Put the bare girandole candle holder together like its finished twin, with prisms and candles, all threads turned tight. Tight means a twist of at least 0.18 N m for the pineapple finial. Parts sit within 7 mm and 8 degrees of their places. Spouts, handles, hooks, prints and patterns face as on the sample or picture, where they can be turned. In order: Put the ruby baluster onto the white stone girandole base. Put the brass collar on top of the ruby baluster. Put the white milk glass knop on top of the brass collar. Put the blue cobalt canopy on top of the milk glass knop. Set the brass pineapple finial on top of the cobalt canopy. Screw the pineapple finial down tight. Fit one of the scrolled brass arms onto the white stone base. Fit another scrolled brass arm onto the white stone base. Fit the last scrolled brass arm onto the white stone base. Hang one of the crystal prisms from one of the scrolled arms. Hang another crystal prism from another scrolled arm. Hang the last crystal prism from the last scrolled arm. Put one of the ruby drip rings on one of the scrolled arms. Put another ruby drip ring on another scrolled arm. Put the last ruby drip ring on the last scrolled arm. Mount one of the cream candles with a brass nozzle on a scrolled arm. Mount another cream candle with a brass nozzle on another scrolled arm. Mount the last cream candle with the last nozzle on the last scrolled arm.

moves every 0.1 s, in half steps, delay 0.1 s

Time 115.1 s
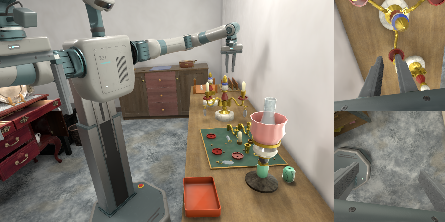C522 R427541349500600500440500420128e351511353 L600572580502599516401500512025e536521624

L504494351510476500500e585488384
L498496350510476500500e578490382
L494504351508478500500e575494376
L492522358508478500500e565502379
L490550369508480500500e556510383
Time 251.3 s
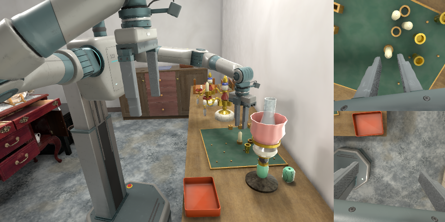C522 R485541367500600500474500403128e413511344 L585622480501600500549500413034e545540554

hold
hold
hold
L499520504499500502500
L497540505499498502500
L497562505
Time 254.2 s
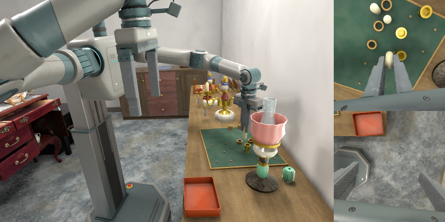C522 R485541367500600500474500403128e413511344 L587620465499600500550501413016e541540536

hold
hold
hold
L496498501
hold
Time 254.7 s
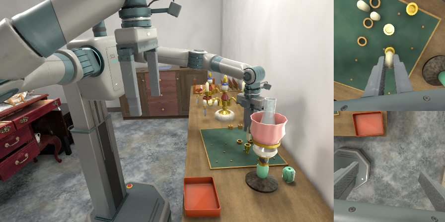C522 R485541368500600500474500403128e413511344 L587618459499600500550500413016e538539528

hold
hold
hold
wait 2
L497514503500500498500
L495530503
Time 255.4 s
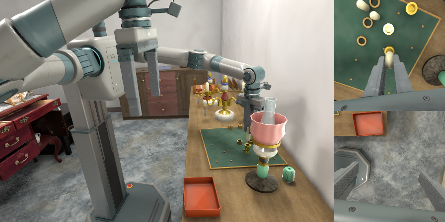C522 R485541368500600500474500403128e413511344 L587618459499600500550500413016e538539528

L495538503
L497536503
L499530502
L497528503
L499528502
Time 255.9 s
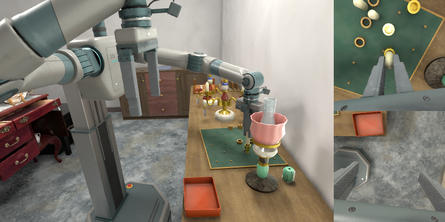C522 R485541367500600500474500403128e413511344 L587624459500600500550500413016e538543528

L499532502
L497542505
L497552505
L497558505500502500500
L497560505
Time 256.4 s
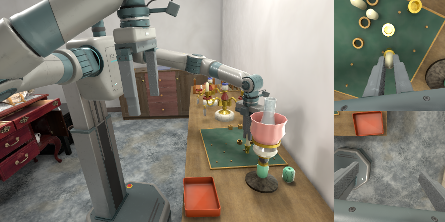C522 R485541368500600500474500403128e413511344 L587628459501600500550499413016e536545526

L497552505
hold
L497546505500500500500
hold
hold
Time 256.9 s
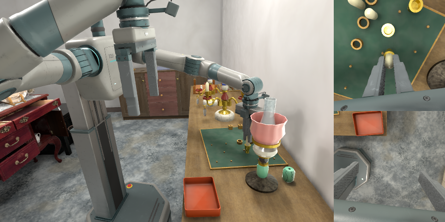C522 R484541368500600500474500403128e413511344 L587630459501600500549500413016e535546523

hold
L497524505e501504504
L497502505
L497474505
L497448505
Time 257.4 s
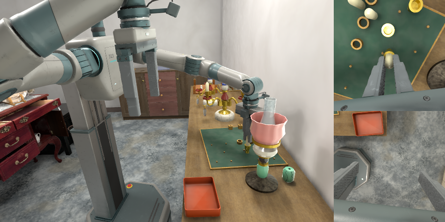C522 R485541368500600500474500403128e414511344 L587630459500600500549500413016e535546524

L497428505
L493420506
L493442506
hold
hold
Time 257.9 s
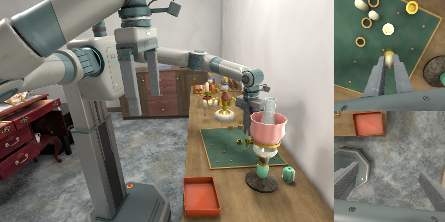C522 R485541368500600500474500403128e413511344 L587620459501600500549500413016e539540529

hold
hold
hold
L490488527
L484478553
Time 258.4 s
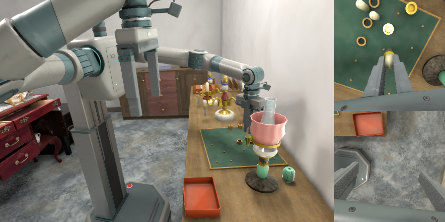C522 R485541367500600500474500403128e413511344 L587619459500600500549500413016e539539529

L477466588e536480613
L471456614e537474641
L467448632e532470653
L465444641e523472653
L465442643e513470651
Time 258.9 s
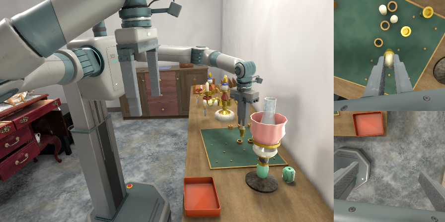C522 R485541368500600500474500403128e413511344 L583613473502600500549499413016e545535550

L465444643e504470647
L468442644499498502500e498468641
L470442644e489470639
L472442645e481468639
L474442644
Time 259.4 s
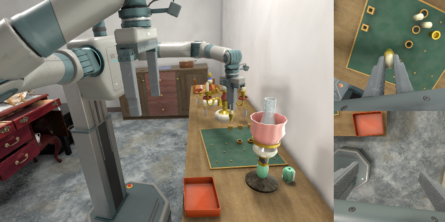C522 R485541367500600500474500403128e413511344 L578603497501600499550499413016e546529580

L476442646
L478442645
L480442645
L480444645
L483442646500500502500e442472617
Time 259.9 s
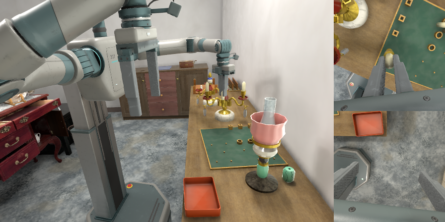C522 R485541368500600500474500403128e413512344 L573592527501600499550498414016e539524606

L485444646
L487446645
L489450647500498502500
L491454646
L491458648
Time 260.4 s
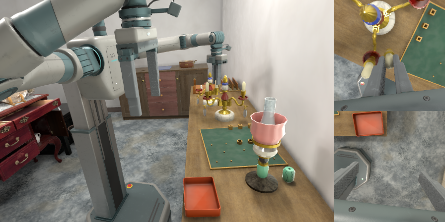C522 R485541368500600500474500403128e413511344 L571581555500600498550498414016e527519629

L492464650
L494466652
L496466651500500500500
L498466651
L500466650e430490557
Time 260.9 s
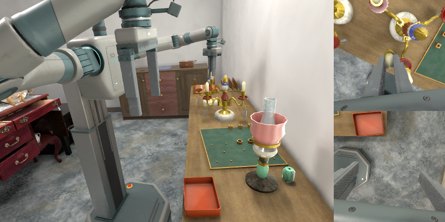C522 R485541368500600500474500403128e413511344 L570574583500600498551499414016e511518645

L502466650
L502466650500498500500
L502464650
L500464650
L500464650
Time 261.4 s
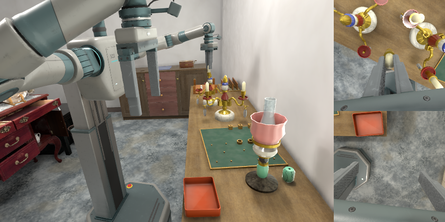C522 R485541368500600500474500403128e413511344 L570568612499600497551498414016e498517656

L502468650
L506476649
L512498647
L517524642
L521554633
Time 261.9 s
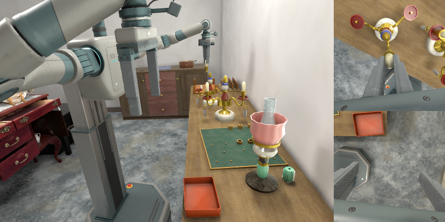C522 R485541368500600500474500403128e413511344 L571563638499600497551498414016e491518660

L524574624500500500500
L526586613e516510490
L524588603e523510486
L519574586
L514558565
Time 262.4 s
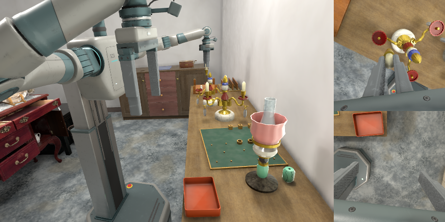C522 R485541368500600500474500403128e413511344 L576576664498600496551497414016e492520659

L509534537
L504516517
hold
hold
hold
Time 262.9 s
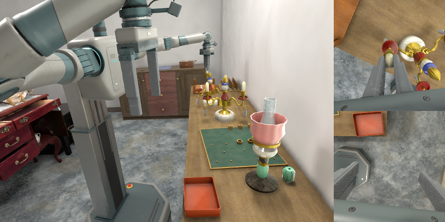C522 R485541368500600500474500403128e413511344 L578584673499600497551498414016e495521658

hold
hold
L497496497
L497496495
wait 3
L497516497502498500500
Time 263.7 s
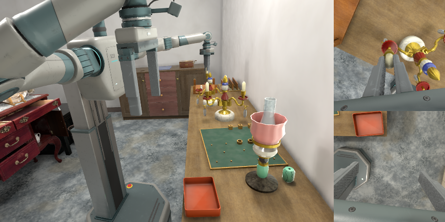C522 R485541368500600500474500403128e413511344 L578584672499600497551498414016e495521658

L497532495
L497542495
L499540496
L498534499
L498530499
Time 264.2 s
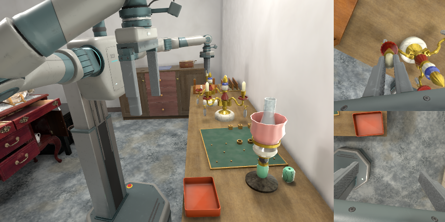C522 R485541368500600500474500403128e413511344 L578589672499600498552499415016e494522658

L495528497500500498500
L495526497
hold
hold
L498502499
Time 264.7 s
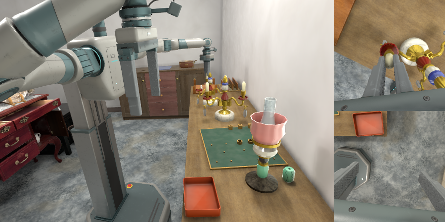C522 R485541368500600500474500403128e413511344 L577595671500600497552498415016e494524659

hold
hold
L498500499500500500514
hold
L498498499
hold
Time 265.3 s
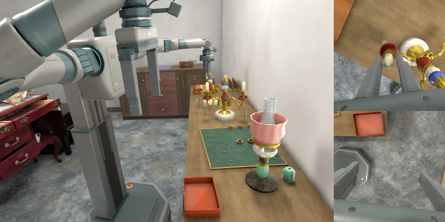C522 R485541368500600500474500403128e413511344 L578596671500600498552498415030e494524659

L498492499
L498470499
L498444499
L500418490501500498500
L502404473
L508416434501498498500
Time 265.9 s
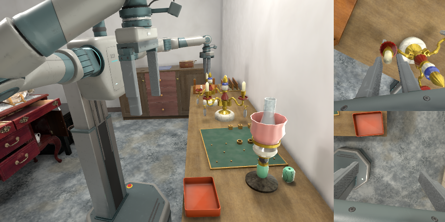C522 R485541368500600500474500403128e413511344 L578588671500600498552498415030e493523659

L513438396502496500500e516484490
Re502496501 L518460366502494500500e521486486
L519472353502494500504
L518478349501494498500
L518478347501494498500
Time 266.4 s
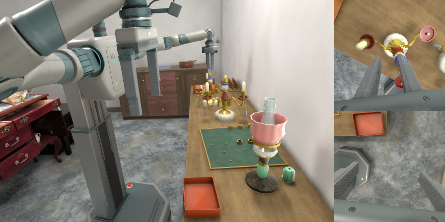C522 R485541368500600500474500403128e413511344 L581578650501600499555499416034e495520658

L520478347501496498500
L520480347501496498500
L520480347501496498500
L520480347501494498500e567486446
L520478347501494498500e571482439
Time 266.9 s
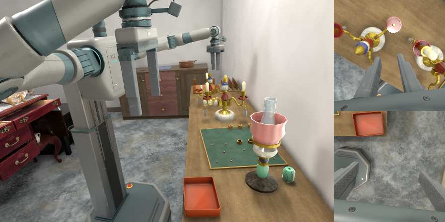C522 R485541368500600500474500403128e413511344 L586574621503600502557499418034e504519652

L520476347501494498500
L518476349501494498500
L518474349501494498500
L520472349
L520474349501496498500
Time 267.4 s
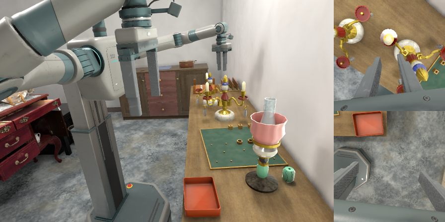C522 R485541368500600500474500403128e413511344 L590570595504600503560500420034e517516640

L520480349501494498500e574480399
L520492349501494498500
L519512353501494498500
L518536357501496498500
L518560366501496498500
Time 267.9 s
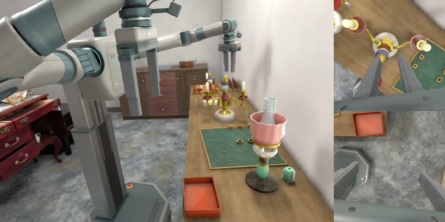C522 R485541368500600500474500403128e413511344 L595568563505600505563501423034e531513622

L517576370501496496500
L516586374501496496500e546538396
Re508504500 L515588377501496496500e541536393
L515588377501496498500
L515588377501496498500
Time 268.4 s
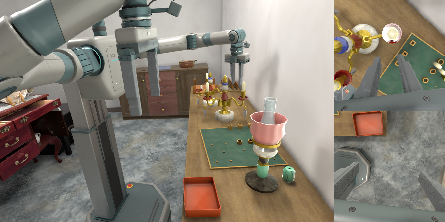C522 R485541368500600500474500403128e412510344 L599583538507600507566501425034e540518602

L517586376501496496500
L517586376501496496500
L517586376501496496500
L516586374501496496500e509546360
L516584374501496496500e503546347
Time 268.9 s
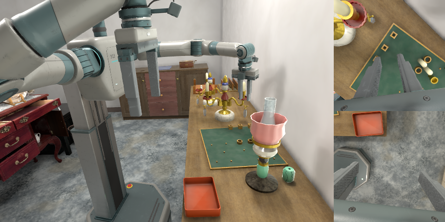C522 R485541367500600500474500403128e413511344 L602600514508599509568501427034e546527579

L517584376501496496500e494546341
L516580381501496496500
L515578387501496496500
L512564408
L507548430
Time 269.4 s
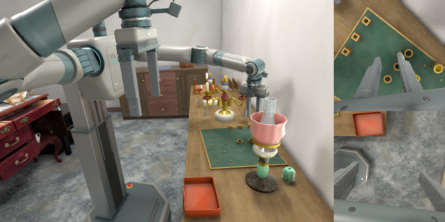C522 R485541367500600500474500403128e413511344 L606616490509599510570501429034e545536550

L504526460500498498500
hold
hold
L499498502500500498500
L499498502
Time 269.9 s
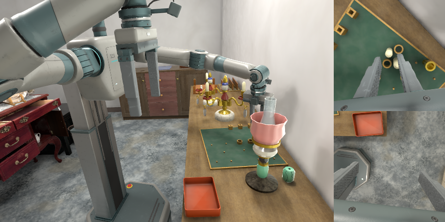C522 R485541367500600500474500403128e413511344 L607621483509599510571501429034e541540536

hold
L499502502
L499520506
L500542510
L503562514
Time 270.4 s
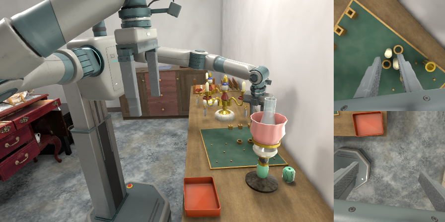C522 R485541367500600500474500403128e413511344 L607623483510599510571500429034e541540535

L503570514
L502562510
L502548508
L499528506500500498500
hold
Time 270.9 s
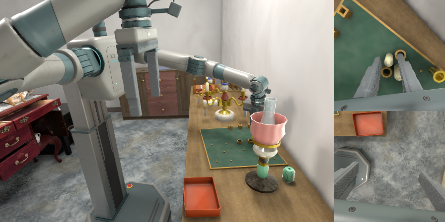C522 R485541367500600500474500403128e413511344 L609635484509599510571501429034e538547531

hold
hold
hold
L495498505500500500466
hold
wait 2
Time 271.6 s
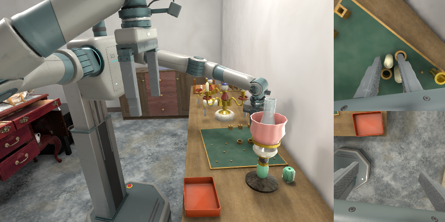C522 R485541367500600500474500403128e413511344 L609636484510599510571500429034e537548530

hold
hold
hold
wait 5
L495496505
L494496508
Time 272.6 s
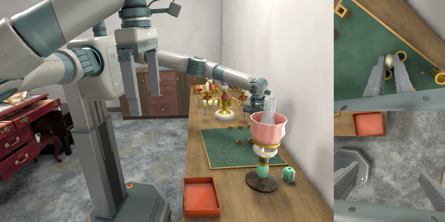C522 R485541367500600500474500403128e413511344 L609636485510599510571500429017e537548530

hold
hold
hold
hold
L497474503
L497448505
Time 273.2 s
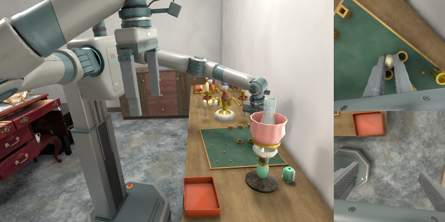C522 R485541368500600500474500403128e413511344 L608636485510599510571500429017e538548532

L497412513e523450544
L495388520498502500500e532434554
L488370511498506500500
L482370492499514502500
L471400451500524502500
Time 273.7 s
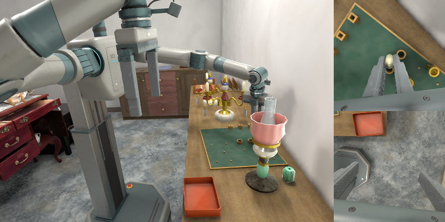C522 R485541368500600500474500403128e413511344 L608621487511599510570499429017e542539541

L465444418500532500500
L463500400502534500500
L470536404500530500500
L477552425500522500500
L485548448500516498500
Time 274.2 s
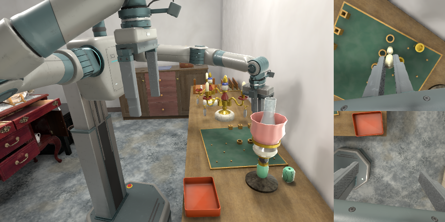C522 R485541367500600500474500403128e413511344 L603611473512599508556500417017e541535533

L489532472
L493514487
hold
hold
hold
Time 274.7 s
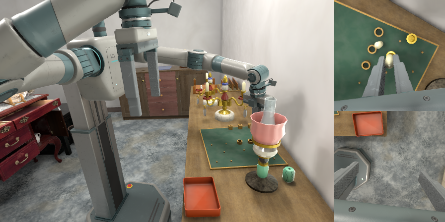C522 R485541368500600500474500403128e413511344 L601618466513599507550500413017e537539526

hold
hold
L499498502
hold
hold
hold
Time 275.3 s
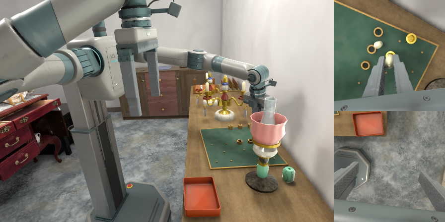C522 R485541368500600500474500403128e413511344 L602618466513599507550500413017e537539525

hold
L497514503499500502500
L498530500
L498538500499502502500
L498536500
L497530503
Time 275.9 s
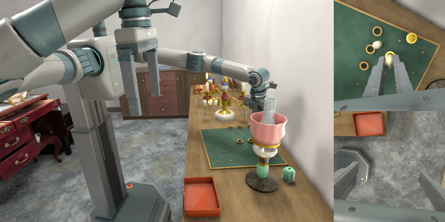C522 R485541368500600500474500403128e413511344 L602622465511599507550500413017e536541522

L495526503
L495528505
L497532505
L497540505
L497546505
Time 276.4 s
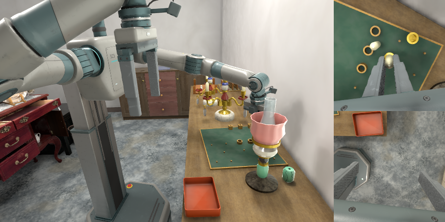C522 R485541368500600500474500403128e413511344 L602627465512599506549500413017e533544519

L497550505
L497550505
hold
L497544505
hold
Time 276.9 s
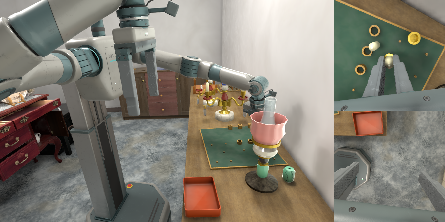C522 R484541368500600500474500403128e413511344 L602630465512599507549500413017e528545510

hold
hold
hold
L497524505e522512538
L497502505e538500561
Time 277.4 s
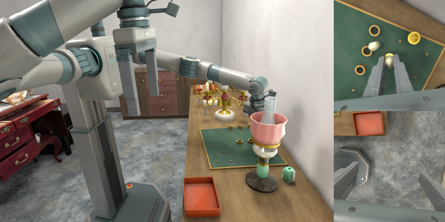C522 R484541368500600500474500403128e414511344 L602630465512599507549500413017e527545508

L498474507e548484577
L498448507
L495428505
L491420504
L489442505
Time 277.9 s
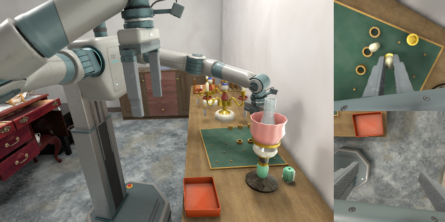C522 R486542367499600500474500403128e413511344 L603628465512599507549500413017e535542520

hold
L497488505
hold
hold
hold
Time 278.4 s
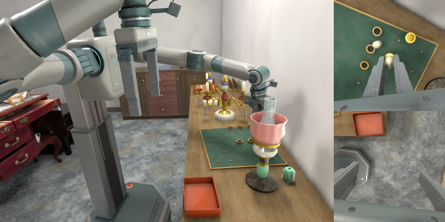C522 R485541367500600500474500403128e413511344 L602619465511599506549500413017e536539523

hold
hold
hold
L497498505
L495498505
hold
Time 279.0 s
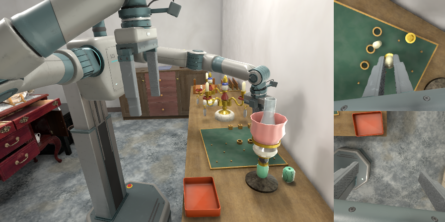C522 R485541367500600500474500403128e413511344 L602619465512599506549500413017e536539523

hold
hold
hold
L496476517
L498452535
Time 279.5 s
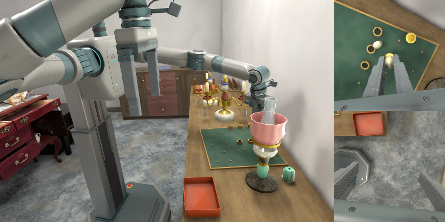C522 R485541368500600500474500403128e413511344 L602619465512599506549500413017e537539524

L500426566
L499412595e544448619
L500406615499498502500
L499406628
L497408630
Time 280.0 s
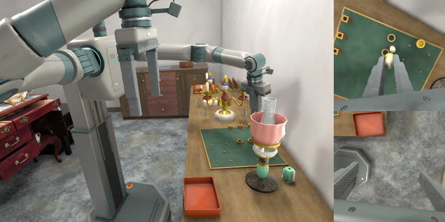C522 R485541368500600500474500403128e413511344 L602605479512599506549499413017e543532542

L498410632
L500410632e509452621
Re504496501 L500410634e502450615
L501410636e497450612
Re506502501 L501410636e491454607
